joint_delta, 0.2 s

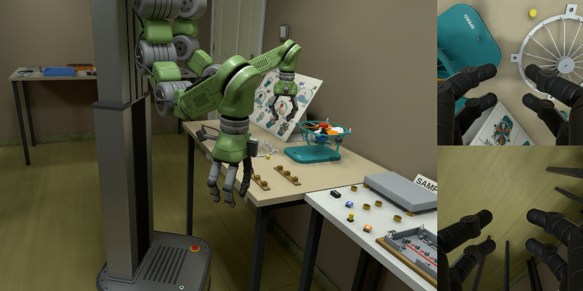R joints 50 -5 50 71 113 157 -8, 352 -520 154, 0 0 -100, 34 94 1, 35, tips 19 -26 146, 18 25 147, -18 25 147, -18 -25 146. L joints -6 -7 46 79 105 165 109, 484 155 158, 2 0 -100, -100 4 -2, 29, tips 19 23 147, 18 -22 146, -18 -22 146, -18 23 147. Torso joints 760. Base. Camera 409 -1166 516, -13 93 -36, 99 15 5

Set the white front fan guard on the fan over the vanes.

R500500499501501499501499t500500500i500500500m500500500r500500500 L490378521594500500503501i500500500m500500500r500500500 B500500500
